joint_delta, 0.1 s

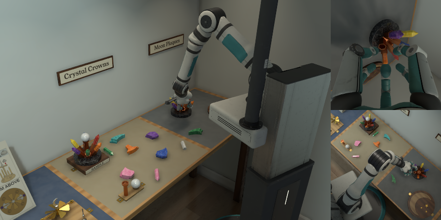R joints -19 48 113 81 -38 -7, 624 31 920, 52 -47 -71, 27 -70 66, 48, tips 0 -41 147, 38 -12 147, 20 28 146, 12 -17 103, -33 -11 146. Torso joints 798. Camera -797 1010 1776, 76 -45 -47, -51 -86 1

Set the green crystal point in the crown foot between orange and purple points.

R464472538434545634500t500500501i500500500m500500500r500500501l500500500
